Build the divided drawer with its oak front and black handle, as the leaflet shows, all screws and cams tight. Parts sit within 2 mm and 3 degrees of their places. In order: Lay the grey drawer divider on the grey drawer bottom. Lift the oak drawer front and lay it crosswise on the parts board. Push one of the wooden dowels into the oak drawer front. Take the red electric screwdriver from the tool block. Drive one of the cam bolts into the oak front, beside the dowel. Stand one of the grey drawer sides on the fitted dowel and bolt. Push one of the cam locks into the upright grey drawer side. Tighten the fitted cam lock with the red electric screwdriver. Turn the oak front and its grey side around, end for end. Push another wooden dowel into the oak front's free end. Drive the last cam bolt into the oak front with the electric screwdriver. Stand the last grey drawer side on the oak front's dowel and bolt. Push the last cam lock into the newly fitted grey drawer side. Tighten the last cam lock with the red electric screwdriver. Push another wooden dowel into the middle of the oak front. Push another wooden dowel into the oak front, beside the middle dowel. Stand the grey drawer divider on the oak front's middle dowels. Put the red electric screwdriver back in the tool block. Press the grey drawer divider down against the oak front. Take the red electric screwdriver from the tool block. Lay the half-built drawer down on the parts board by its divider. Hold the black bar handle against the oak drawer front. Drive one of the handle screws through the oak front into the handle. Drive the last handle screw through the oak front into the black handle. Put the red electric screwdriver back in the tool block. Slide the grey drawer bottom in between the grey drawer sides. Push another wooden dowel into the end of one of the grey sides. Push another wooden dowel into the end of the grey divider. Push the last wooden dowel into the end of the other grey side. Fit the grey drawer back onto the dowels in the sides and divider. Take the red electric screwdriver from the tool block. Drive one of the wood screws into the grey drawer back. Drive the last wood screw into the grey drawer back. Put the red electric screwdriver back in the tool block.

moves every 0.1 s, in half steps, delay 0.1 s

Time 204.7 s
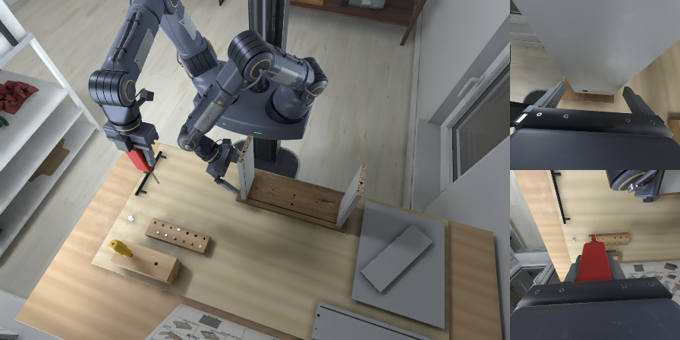C559 R426671355496599488596501473042e439607440 L488726374567571479470500405110e498626404

R491508489503500500500 L474438517508506518500
R483518477508502497500 L487424518513508525500
R477528463511502497500 L498414517516508530500
R471534458512502495500 L507404517517510532500
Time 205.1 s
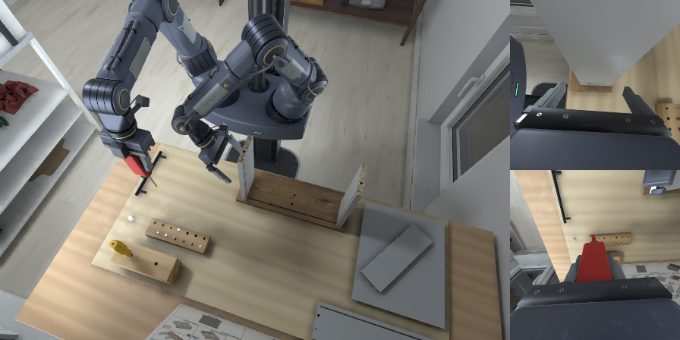C559 R423674351497600492596500472042e438609435 L484712377556581481465502406110e507618407

R472532459511504497500 L509398516514510529500
R480524471508504497500 L509394511511506523500
R488514484504502498500 L509392505508504515500
R494504495503500500500 L515392495503502503500
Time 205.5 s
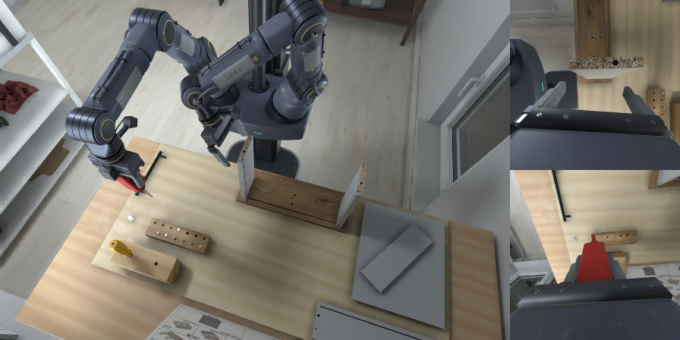C559 R417680344500600499595500470042e436619421 L485691379538592487459504409110e528607413

L525400484498498490500
L540416474492494479500
L551434467487490470500e493502496
L559446467482488466500
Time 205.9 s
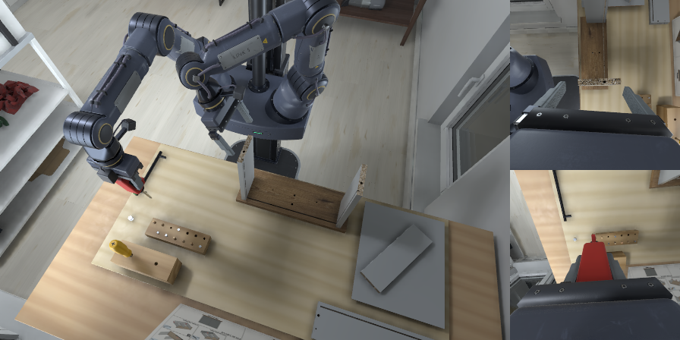C559 R417681343500600500595500470042e435621419 L491671375545588485461505408110e535604416

L558458474481488467500
L551466481483492471500
L540476488486494477500
L524486494492496485500
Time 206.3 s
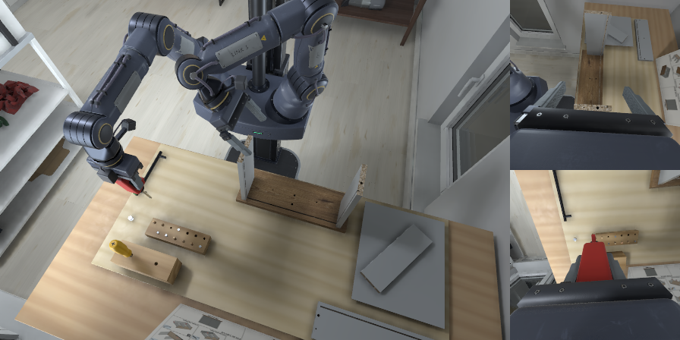C559 R417681343500600500595500470042e435621419 L502663369564574479468500405110e534604416

hold
hold
hold
B500496500
